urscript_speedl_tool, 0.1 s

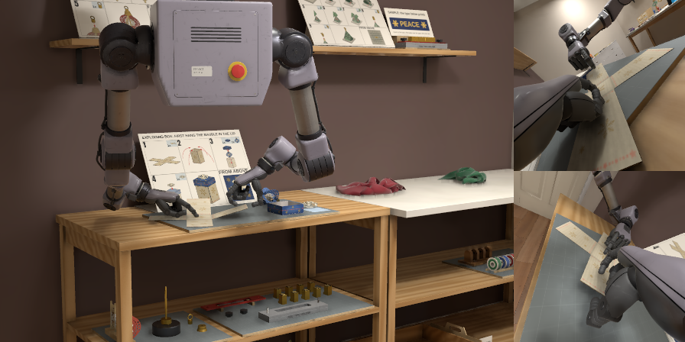R -42 401 2385, -9 100 0, -99 -9 -8, 29, tips 16 16 108, 24 77 110, 5 43 75, -11 40 66, -27 38 59. L -257 451 2376, 40 92 6, -91 40 -14, 0, tips 33 -79 93, 26 -110 121, 5 -40 64, -11 -38 59, -27 -36 55. Base. Camera 443, 0 12 99, 100 0 0

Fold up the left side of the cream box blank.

speedl(in_tool([0.128, 0.025, -0.153, 0.00, 0.00, 0.00]), a=5) # right
rq_move(178) # right
set_thumb([0.000, 0.000, 0.000]) # right
set_index([0.000, 0.000, 0.000]) # right
set_middle([0.000, 0.000, 0.000]) # right
set_ring([0.000, 0.000, 0.000]) # right
set_little([0.000, 0.000, 0.000]) # right
speedl(in_tool([0.000, 0.000, 0.000, 0.00, 0.00, 0.00]), a=5) # left
rq_move(255) # left
set_thumb([0.000, 0.000, 0.000]) # left
set_index([0.000, 0.000, 0.000]) # left
set_middle([0.000, 0.000, 0.000]) # left
set_ring([0.000, 0.000, 0.000]) # left
set_little([0.000, 0.000, 0.000]) # left
set_base([0.000, 0.000, 0.00])
